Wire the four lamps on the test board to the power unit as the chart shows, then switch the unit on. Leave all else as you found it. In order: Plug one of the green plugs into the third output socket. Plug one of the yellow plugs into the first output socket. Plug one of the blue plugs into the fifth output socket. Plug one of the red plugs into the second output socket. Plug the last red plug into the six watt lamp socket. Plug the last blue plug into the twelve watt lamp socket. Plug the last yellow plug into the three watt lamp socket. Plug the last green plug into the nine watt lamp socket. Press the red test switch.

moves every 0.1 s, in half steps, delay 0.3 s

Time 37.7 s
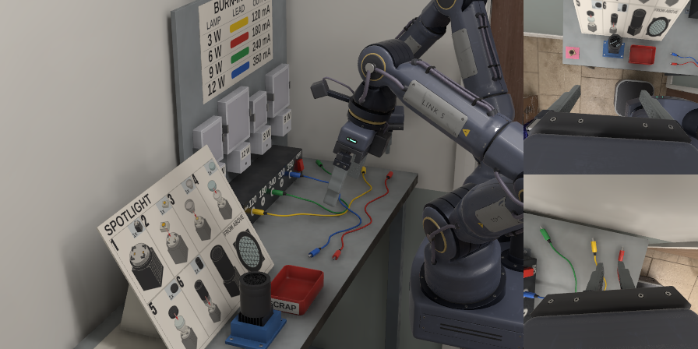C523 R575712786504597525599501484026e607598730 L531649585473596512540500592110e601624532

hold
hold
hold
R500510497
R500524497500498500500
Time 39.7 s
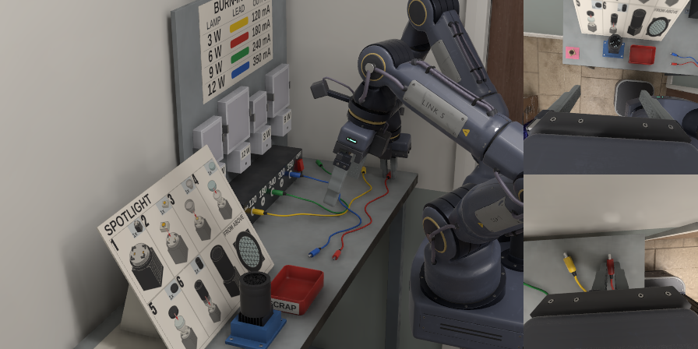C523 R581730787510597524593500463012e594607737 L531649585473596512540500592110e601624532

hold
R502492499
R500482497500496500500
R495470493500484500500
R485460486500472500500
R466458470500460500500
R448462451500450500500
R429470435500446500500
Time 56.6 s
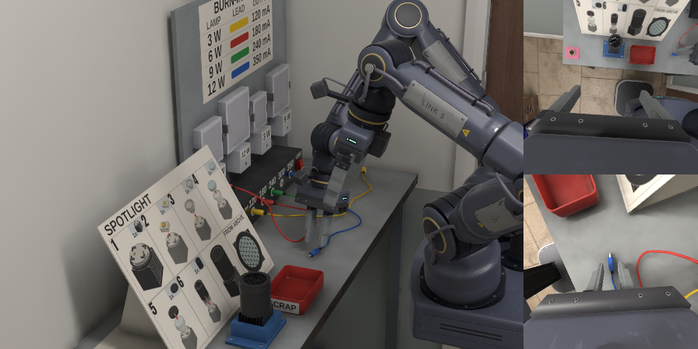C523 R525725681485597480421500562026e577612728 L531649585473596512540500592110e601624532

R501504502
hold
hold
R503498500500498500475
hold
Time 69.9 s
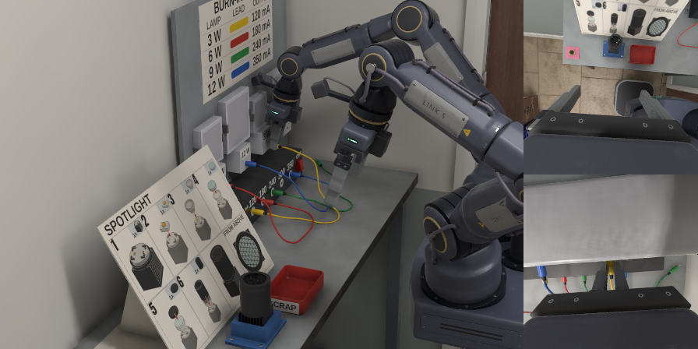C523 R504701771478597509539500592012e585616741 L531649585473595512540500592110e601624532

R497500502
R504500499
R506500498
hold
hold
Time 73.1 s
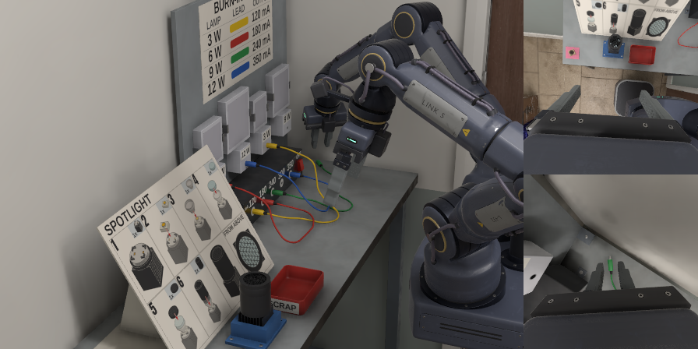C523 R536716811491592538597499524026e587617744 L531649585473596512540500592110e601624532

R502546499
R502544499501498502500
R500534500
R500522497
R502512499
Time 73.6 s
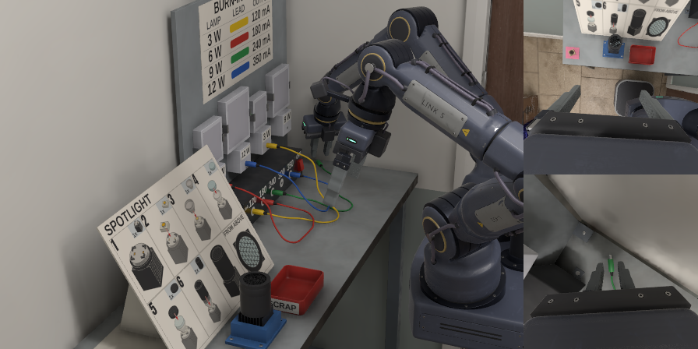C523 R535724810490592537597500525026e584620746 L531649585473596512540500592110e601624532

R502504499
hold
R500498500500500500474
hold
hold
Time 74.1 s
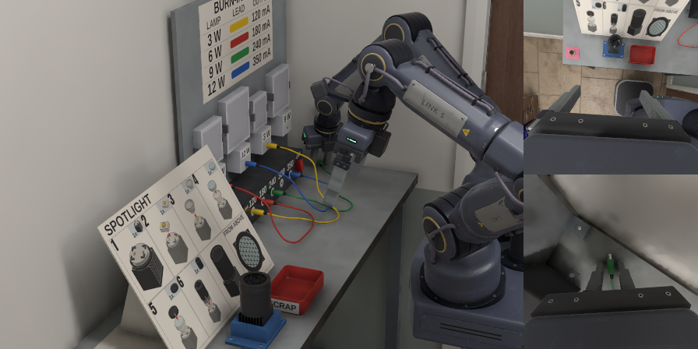C523 R535730810490592538597500526026e582623746 L531649585473596512540500592110e601624532

hold
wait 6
R503498498
hold
hold
hold
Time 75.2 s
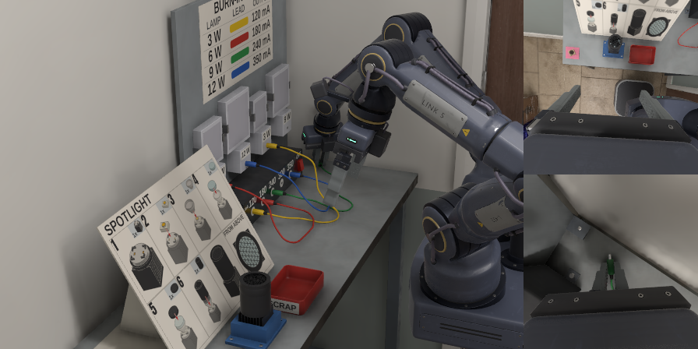C523 R535730810490592538597500526012e582623747 L531649585473596512540500592110e601624532

R502492499
R502484499
R502470499
R502458499e522480499
R502446499500492500500e533476501
R500438497500480500500e540470498
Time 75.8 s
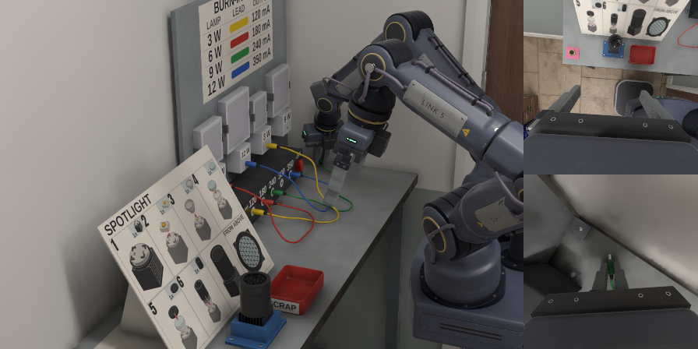C523 R535727810490592538597500526012e583622746 L531649585473596512540500592110e601624532

R496432491498468501500
R493430483498456501500
R487440478500452500500
R483450476500450500500
R477462475499448498500
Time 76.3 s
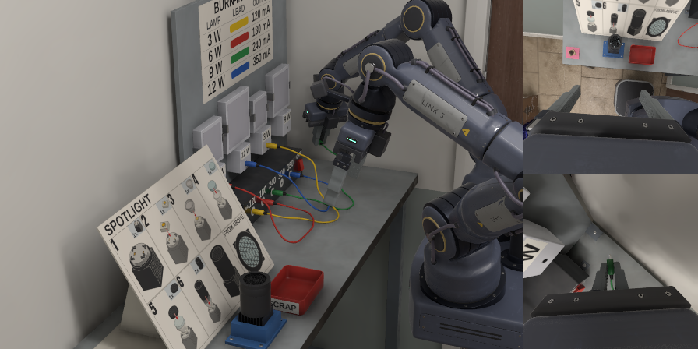C523 R535711809483592535590501543012e592615746 L531649585473596512540500592110e601624532

R472474478499448498500
R464486484500450500500
R464496491500454500500
R470500499498466501500
R480500502498478501500
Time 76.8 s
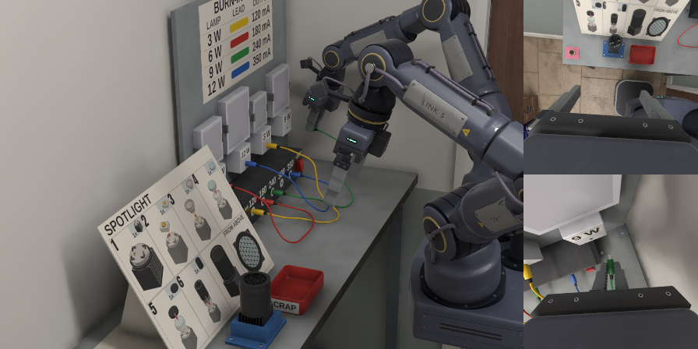C523 R528701802470593523559500581012e603612748 L531649585473596512540500592110e601624532

R490500500
hold
R502498499
hold
hold
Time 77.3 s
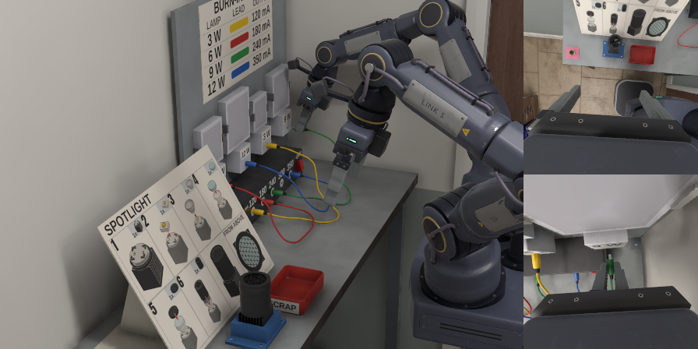C523 R522701802465593514540501592012e602617753 L531649585473596512540500592110e601624532

R498498501503500500500
R494498502503498500500
R490498503
R488498504
R489498505
R489498505
R486496505
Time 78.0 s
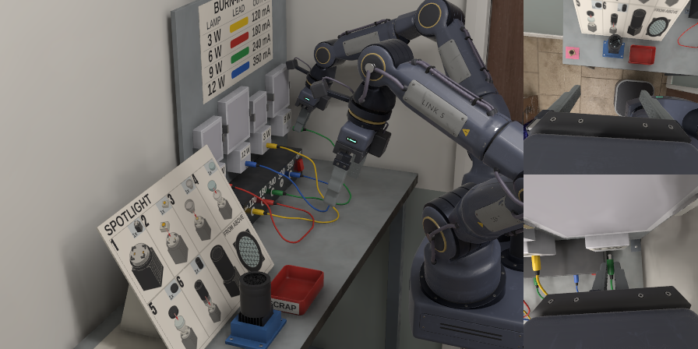C523 R521701802465592515539500592012e601618753 L531649585473596512540500592110e601624532

R485496506
R481496508
R481498508
R481498508
R491496504
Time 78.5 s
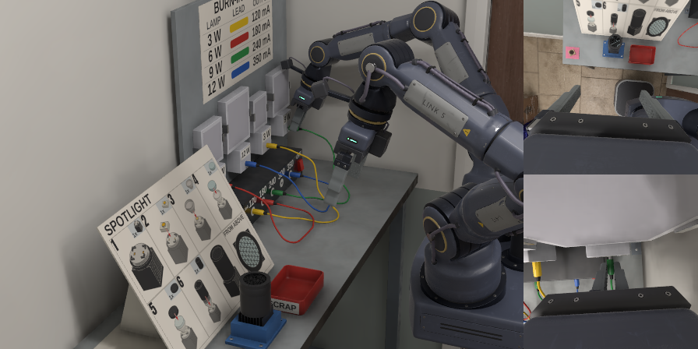C523 R518701804466593514539500592012e598620754 L531649585473595512540500592110e601624532

R497496502
R504496499
hold
R503496498
hold
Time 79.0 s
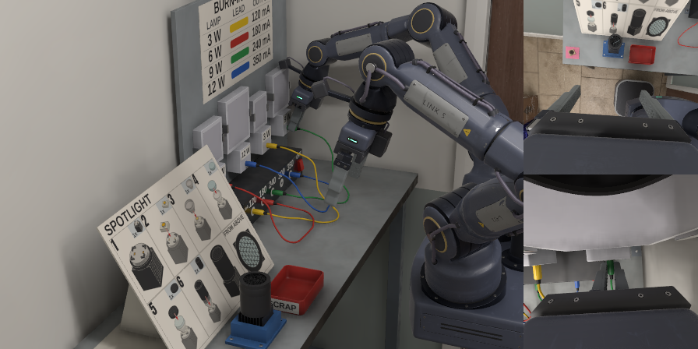C523 R517701804466593515539500592012e597621754 L531649585473596512540500592110e601624532

R503496498
R503496498500500500514
hold
hold
hold
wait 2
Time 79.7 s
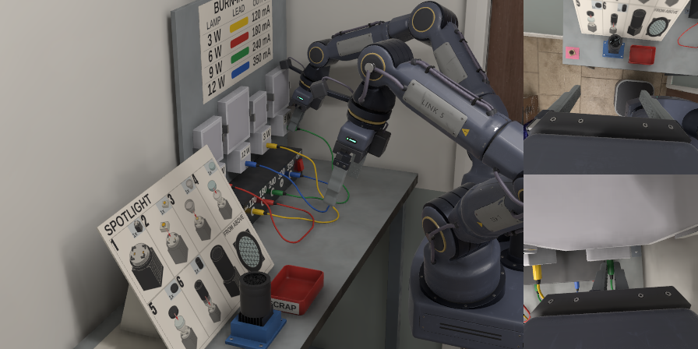C523 R517701804465592515539500592013e598620754 L531649585473596512540500592110e601624532

hold
R505490497
R511478492502500499489
R521464475507500495500
R530460456509502491474
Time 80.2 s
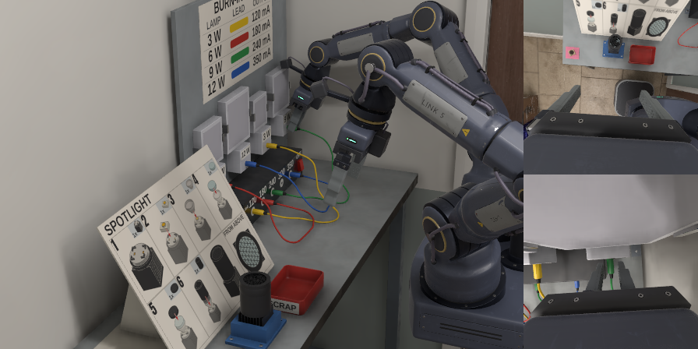C523 R517701804465592515539500592026e598620753 L531649585473596512540500592110e601624532

R531478434512502486500
R530508418514502482500
R522550431514502482500
R515580455512500486500
R508596484509500491500
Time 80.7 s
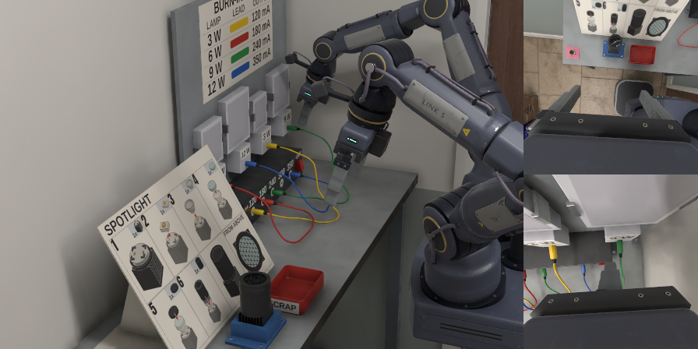C523 R524694792472593523539489591000e602610745 L531649585473596512540500592110e601624532

R507594503504500495500
R507578510
R508562511
R506538508
R503518505e495512511
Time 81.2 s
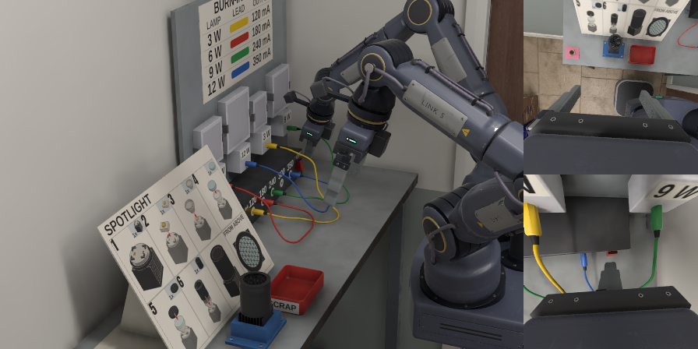C523 R526716785481593531538478590000e593611741 L531649585473596512540500592110e601624532

R503508500e500506507
R503502500e501502502
hold
hold
R497498502
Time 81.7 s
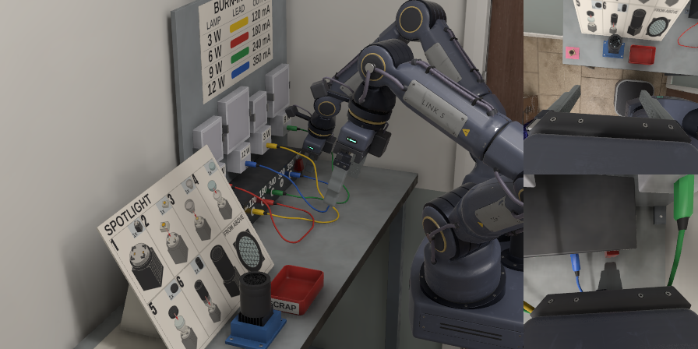C523 R527725787481593531538478590000e589615744 L531649585473596512540500592110e601624532

R492498503
R488498504
R486498505501500502500
R489498505
R491496504
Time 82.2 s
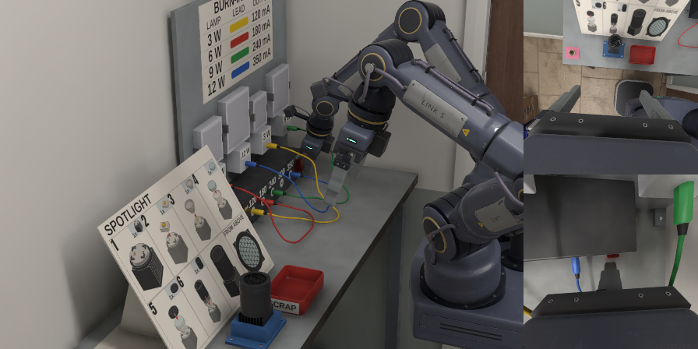C523 R526724787481593531538478590000e589616745 L531649585473596512540500592110e601624532

R494496502
hold
hold
R499492498
R504482495
R508458487
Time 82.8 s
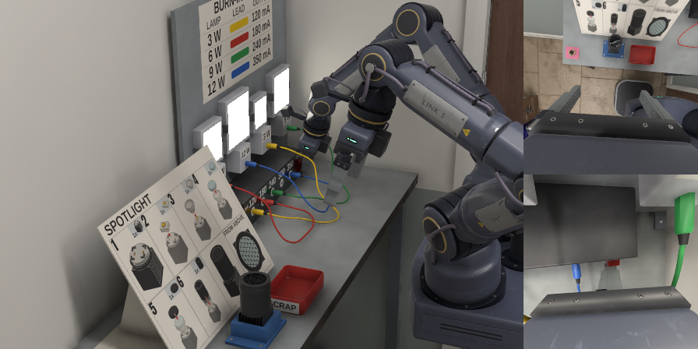C523 R524725788482593531539478590000e587617745 L531649585473596512540500592110e601624532

R511430477501500502510
R515406470
R522392465500500500540
R534390459495500503538
R546398455490500510540
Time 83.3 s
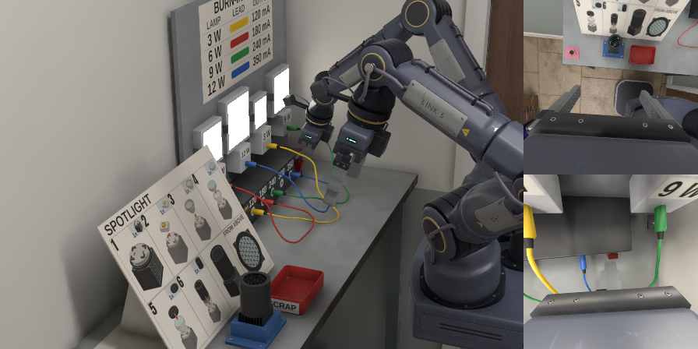C523 R526714785481593531539478589000e592612742 L531649585473596512540500592110e601624532

R556410455484498516540
R559422456481498521540
R549442465482498520540
R533462477486498515535
R516484488
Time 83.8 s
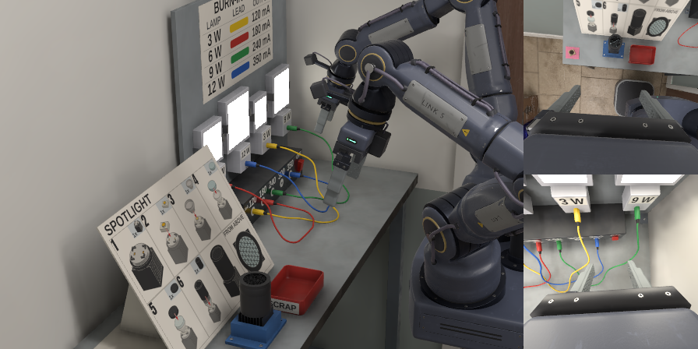C523 R537686773472593524539489591068e615598732 L531649585473596512540500592110e601624532

R506496498
hold
hold
hold
hold
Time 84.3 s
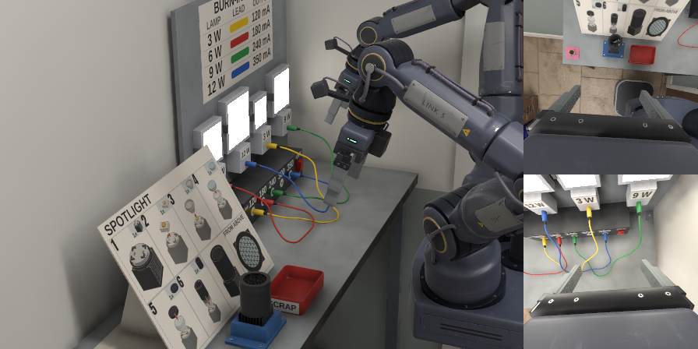C523 R543679769463592516539500592110e628594726 L531649585473596512540500592110e601624532

hold
hold
hold
hold
hold
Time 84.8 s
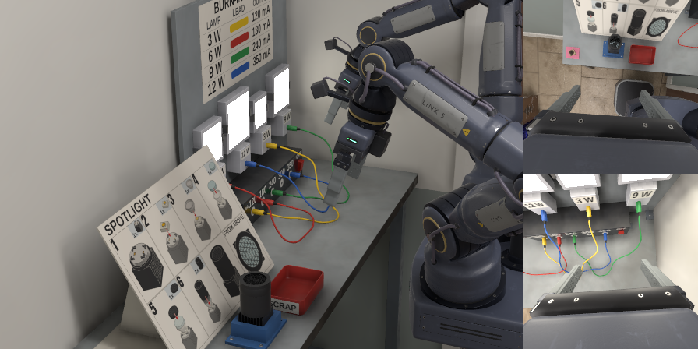C523 R543679769463592516539500592110e628594726 L531649585473596512540500592110e601624532

hold
hold
hold
hold
hold
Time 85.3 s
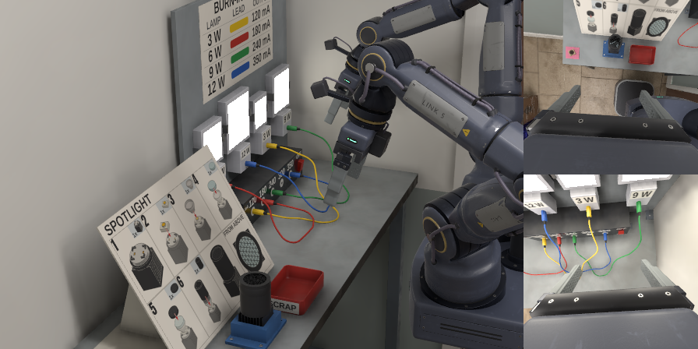C523 R543679769463592516539500592110e628594726 L531649585473596512540500592110e601624532

done
